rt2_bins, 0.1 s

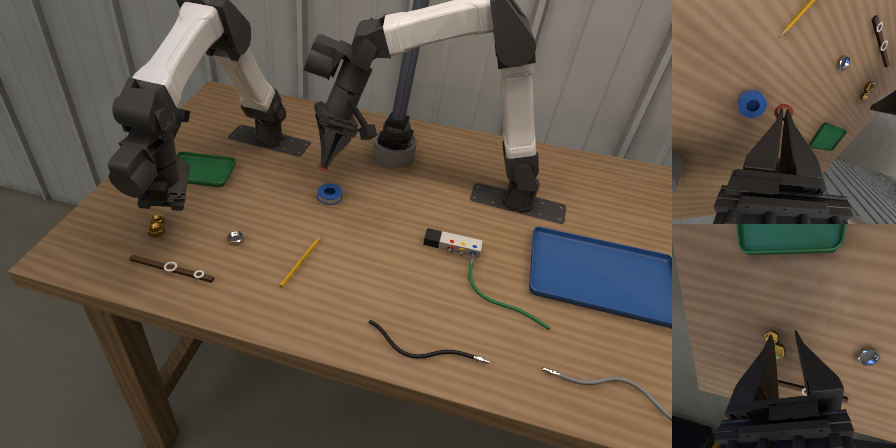R 386 -344 876, -18 -20 -96, -42 90 -11, 28. L 238 -79 914, 32 -25 -91, 47 -80 38, 4. Camera 1046 244 1541, -69 -26 -67, -37 93 3

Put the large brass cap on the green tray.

0 130 127 127 125 132 141 146 128 128 128 128 128 128 234
